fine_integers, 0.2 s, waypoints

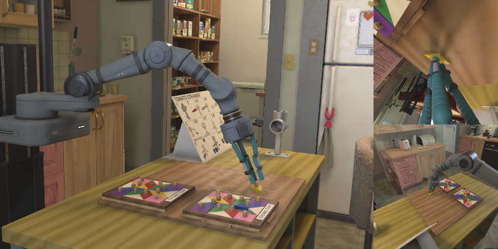R 775 215 871, 40 4 -91, -91 -8 -40, 21. Base. Camera 1115 -1033 1256, -42 89 -17, 90 43 3
77463,21501,87100,-20699,18950,-4000,2064,0,0,0

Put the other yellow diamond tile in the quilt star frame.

77461,21513,86503,-20692,18945,-4001,2066,0,20,-1
